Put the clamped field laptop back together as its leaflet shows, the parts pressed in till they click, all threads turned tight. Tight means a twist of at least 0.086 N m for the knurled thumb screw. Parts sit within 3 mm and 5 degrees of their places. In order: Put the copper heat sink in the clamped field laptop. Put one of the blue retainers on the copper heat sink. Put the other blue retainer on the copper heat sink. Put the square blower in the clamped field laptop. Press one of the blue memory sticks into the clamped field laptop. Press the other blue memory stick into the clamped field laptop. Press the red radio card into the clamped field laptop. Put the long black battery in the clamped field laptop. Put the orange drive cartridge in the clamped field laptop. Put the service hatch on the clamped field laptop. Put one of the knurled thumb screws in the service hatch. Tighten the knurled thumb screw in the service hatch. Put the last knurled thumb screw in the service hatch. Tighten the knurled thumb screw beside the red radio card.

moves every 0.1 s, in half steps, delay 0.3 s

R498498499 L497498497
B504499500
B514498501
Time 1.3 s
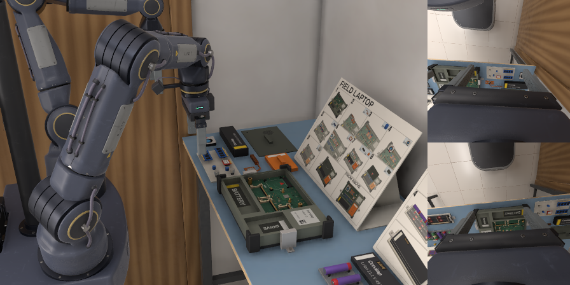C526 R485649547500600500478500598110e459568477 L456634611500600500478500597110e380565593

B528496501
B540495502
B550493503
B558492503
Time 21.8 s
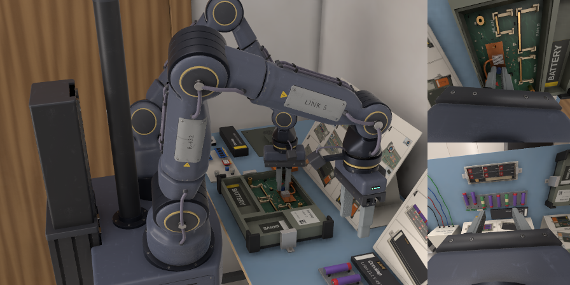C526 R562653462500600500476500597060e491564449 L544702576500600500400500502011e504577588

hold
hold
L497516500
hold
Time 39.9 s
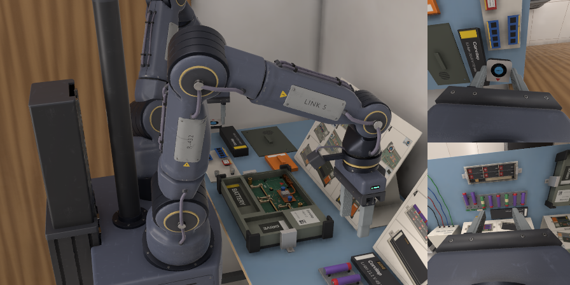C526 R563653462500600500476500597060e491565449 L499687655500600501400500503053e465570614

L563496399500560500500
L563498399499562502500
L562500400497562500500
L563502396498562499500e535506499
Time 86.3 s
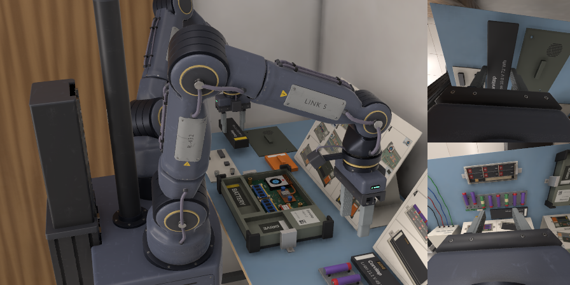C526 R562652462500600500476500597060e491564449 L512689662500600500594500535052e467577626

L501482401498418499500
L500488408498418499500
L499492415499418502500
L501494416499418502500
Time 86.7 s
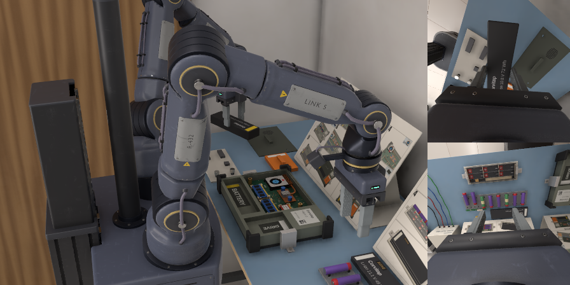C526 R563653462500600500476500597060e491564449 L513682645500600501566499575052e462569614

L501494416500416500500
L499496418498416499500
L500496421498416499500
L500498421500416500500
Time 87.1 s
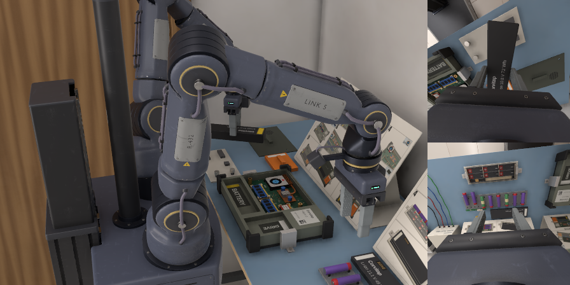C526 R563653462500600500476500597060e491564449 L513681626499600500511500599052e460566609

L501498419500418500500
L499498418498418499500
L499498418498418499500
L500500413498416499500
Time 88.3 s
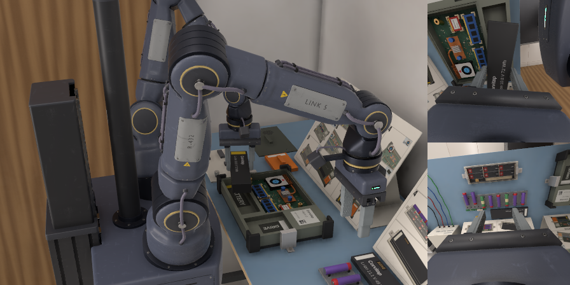C526 R563653462500600500476500597060e491564449 L513686570500600500401500489052e476565596

hold
L497498500498500499500
L497496500
hold
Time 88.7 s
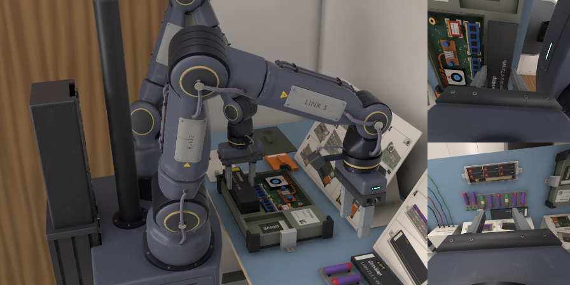C526 R563653462500600500476500597060e491564449 L513693566500600500403500476052e484566591

hold
hold
L499498502
hold
hold
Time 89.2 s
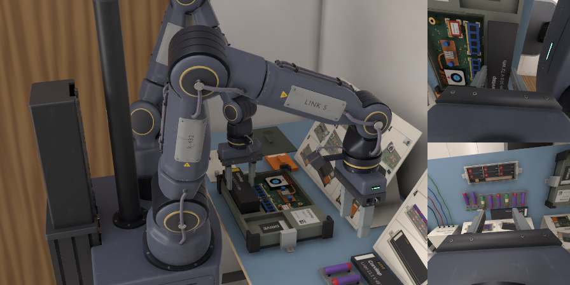C526 R563653462500600500476500597060e491564449 L513693566500600500403500476052e483566592

hold
L500500500
L500504500
L499508502
L499510502
L497512500
L497512500
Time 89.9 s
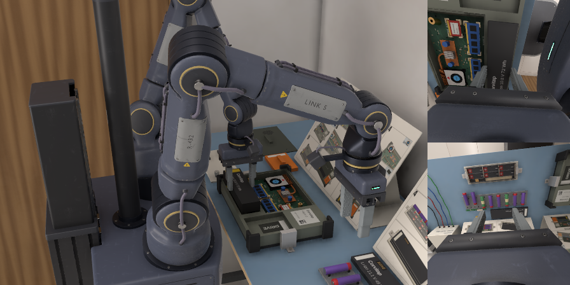C526 R563653462500600500476500597060e491564449 L514694566500600500403500476052e485567591

L497512500
L497510500
L499508502
L499504502
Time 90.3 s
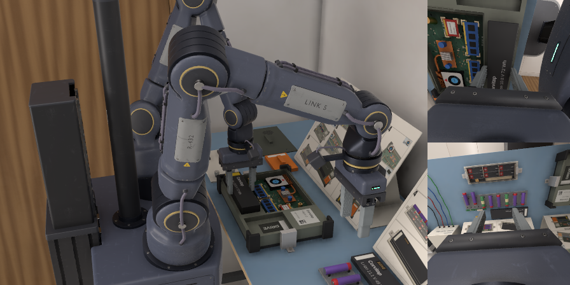C526 R563653462500600500476500597060e491564449 L513697566500600500403500476052e489568589

L499508502
L499514502
L499520502
L499524502
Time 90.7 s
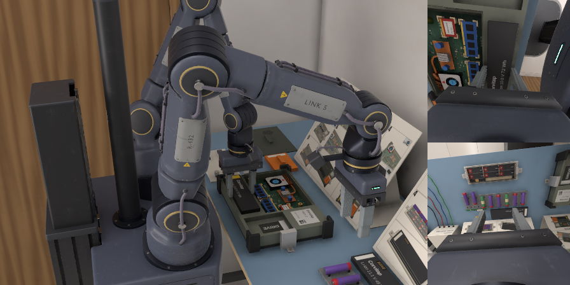C526 R562653462500600500476500597060e491564449 L513699566500600500403500476052e490568588

L499526502
L499498502
hold
hold
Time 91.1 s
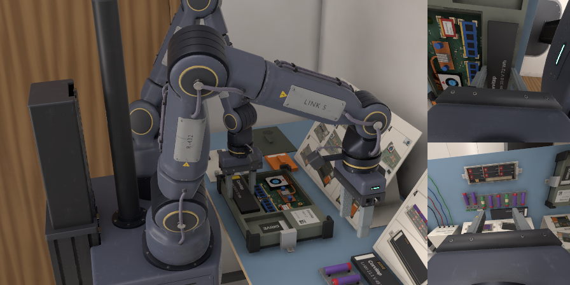C526 R562653462500600500476500597060e491564449 L513699566500600500403500476051e491569587

hold
hold
hold
hold
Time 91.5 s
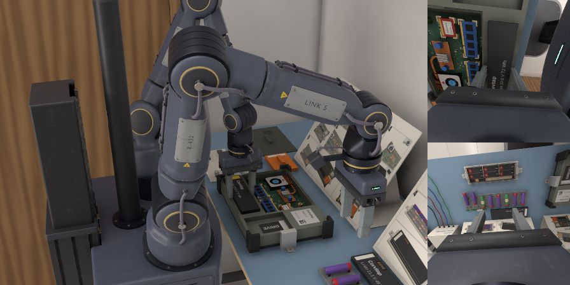C526 R563653462500600500476500597060e491564449 L513699566500600500403500476052e491569587

hold
L502494501
L500492500
hold
hold
L500494500500500500510
R497500500
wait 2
L497498503
hold
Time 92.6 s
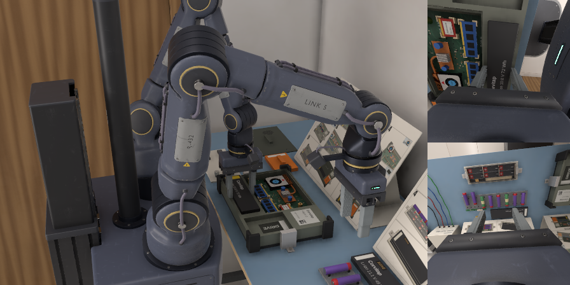C526 R563653462500600500476500597060e491564449 L514699566500600500403500476056e490568588

L497500500
hold
hold
hold
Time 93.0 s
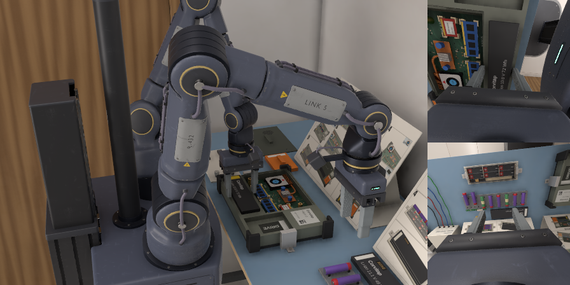C526 R563653462500600500476500597060e491564449 L514698566500600500403500476062e490568588

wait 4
L499474507501500498470
L505450515
L519448540
L536460568
L549474590
L556484598
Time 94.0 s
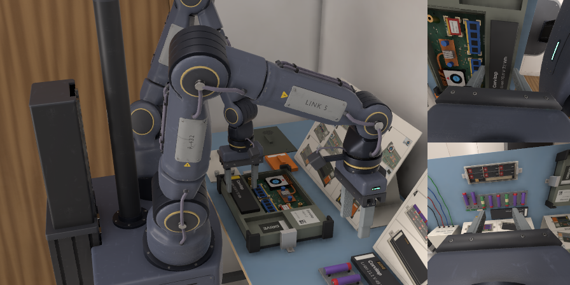C526 R562653462500600501476499597060e491564449 L516691570501600500403501476043e481566594

L556490601
L556494603
L556500603
L558504602
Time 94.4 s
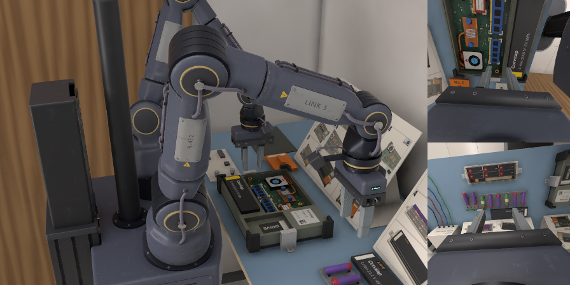C526 R563653462500600501476500597060e491564449 L526687587500600500403500476032e479568602

L556508601
L553512595
L546522582e537538537
L536530565
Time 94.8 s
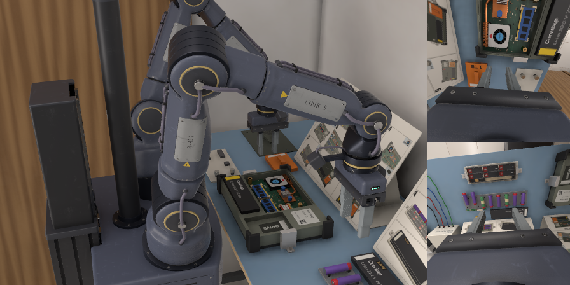C526 R563653462500600500476500597060e491564449 L540687611500600500403500476032e485573609

L522536542
L510536519
L502522504
hold
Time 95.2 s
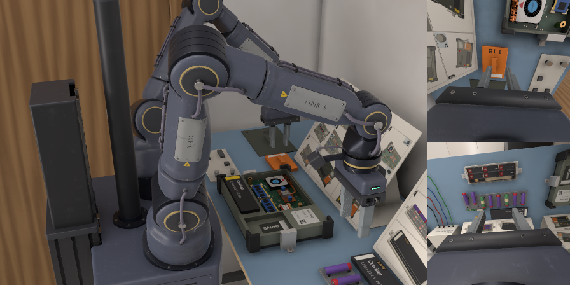C526 R563653462500600500476500597060e491564449 L548693625500600500403500476032e493581615

hold
hold
L500498500
hold
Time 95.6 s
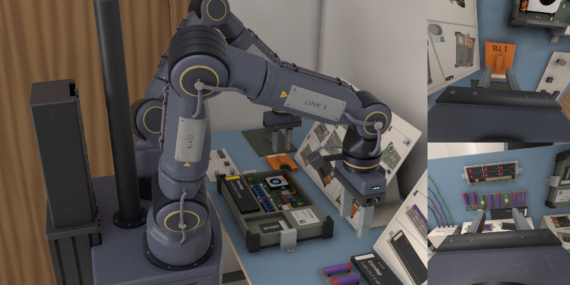C526 R562653462500600500476500597060e491564449 L549697626500600500403500476032e494582616

L498508499
L498522499
L498532499
L500532500
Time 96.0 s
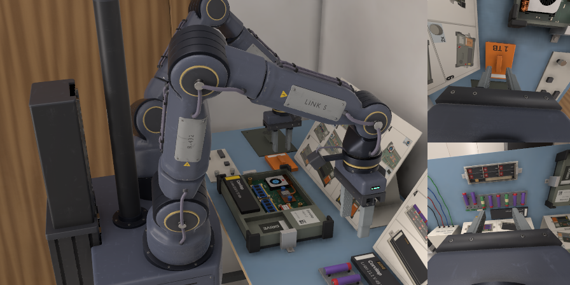C526 R562653462500600500476500597060e491564449 L549697626500600500403500476032e495582616

L498526499500500500500
L497522500
L497516500
L498510499
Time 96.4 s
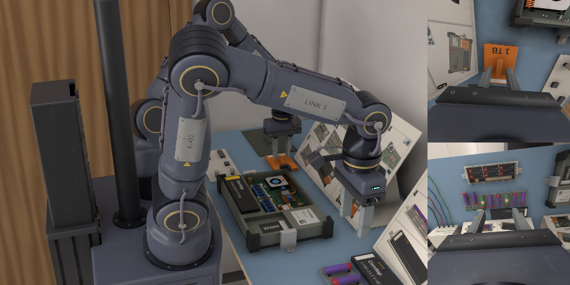C526 R563653462500600500476500597060e491564449 L549704626500600500403500476032e499586617

hold
hold
L499498502500500500468
hold
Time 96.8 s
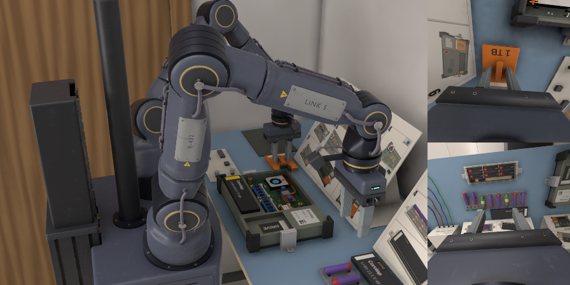C526 R563653462500600500476500597060e491564449 L549707626500600500403500476032e500587617

hold
hold
hold
hold
hold
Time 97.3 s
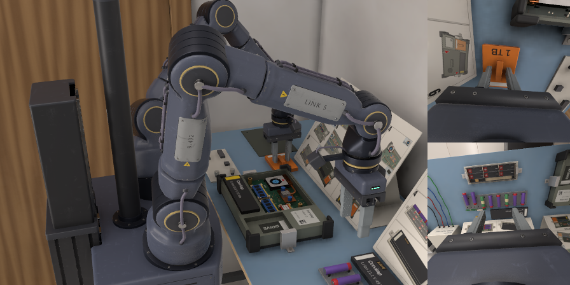C526 R563653462500600500476500597060e491564449 L549707626500600500403500476014e500587617

hold
L498472499
L498442499
L497416495500506500500
L496408483500512500500
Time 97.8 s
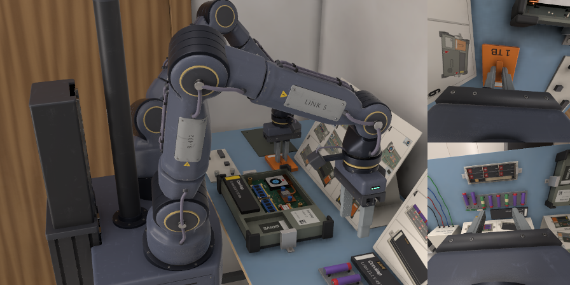C526 R563653462500600500476500597060e491564449 L549705626500600500403500476013e499586617

L489424448500524500500
L482448411500536500500
L476468387500546500500
L475480384500550500500e484480479
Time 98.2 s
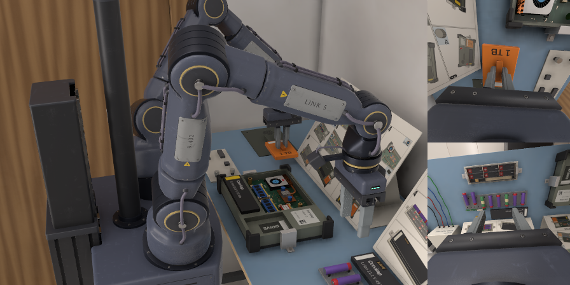C526 R562653462500600500476500597060e491564449 L549689624500600500402500482013e490577613

L477488385499554502500
L475494384499558502500
L474496380500562500500
L474496383500564500500
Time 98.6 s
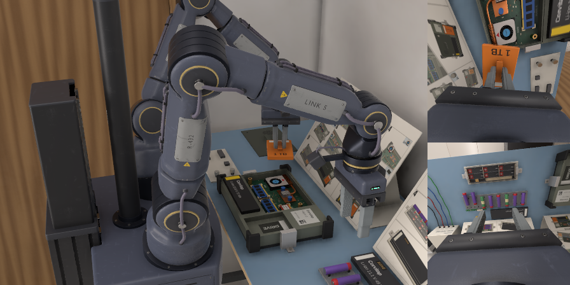C526 R562653462500600500476500597060e491564449 L544683600500600501401500516013e486572607

L475498384499564502500
L475502381499562502500
L475504381498558499500
L474506383498556499500
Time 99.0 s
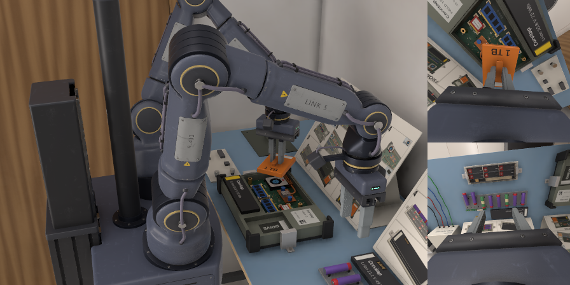C526 R562653462500600500476500597060e491564449 L539682575500600501419500559013e488571601

L474510386499552502500e545516457
L476514393499544502500e549520452
L482524408498534499500e547520448
L485530429498526499500
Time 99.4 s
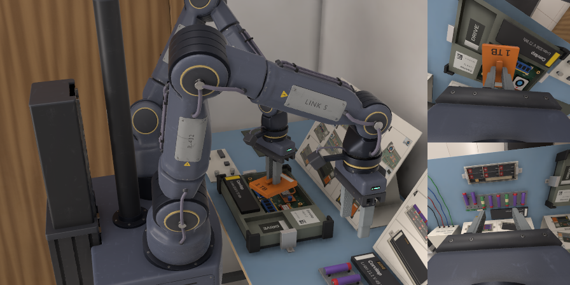C526 R562653462500600500476500597060e491564449 L533684547500600501455499590013e497572592

L488538458500516500500
L495538485500508500500
L498522499
L499506502
